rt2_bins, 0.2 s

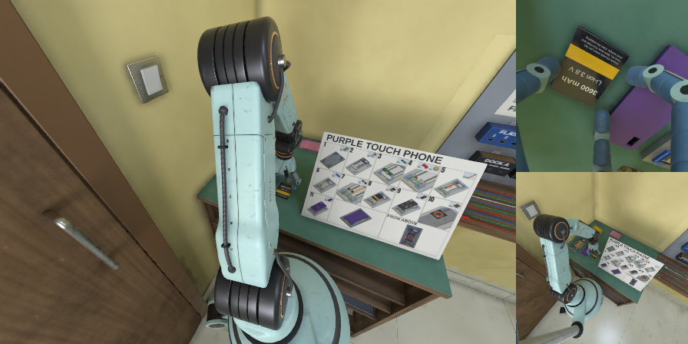R -183 -395 30, 1 -1 -100, 85 -53 1, 64, tips 0 -52 146, 30 17 147, -29 17 147. Base. Head -97 43. Camera -26 128 599, -9 -73 -68, -99 13 0

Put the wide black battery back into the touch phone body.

0 128 128 127 128 128 128 140 128 128 128 128 128 128 128 128 128 128 128 128 128 128
